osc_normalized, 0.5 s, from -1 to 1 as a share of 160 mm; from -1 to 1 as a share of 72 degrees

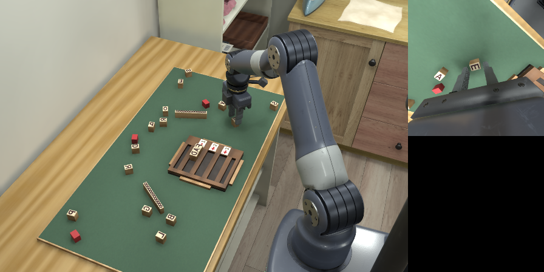R 402 -410 51, 0 0 -100, -71 71 0, 35. Base. Camera 141 713 1079, 22 -68 -70, -95 -32 1

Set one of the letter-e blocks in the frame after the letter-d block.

[0.000, 0.001, -0.064, 0.000, 0.000, 0.002, 0.37, 0.000, 0.000, 0.000]
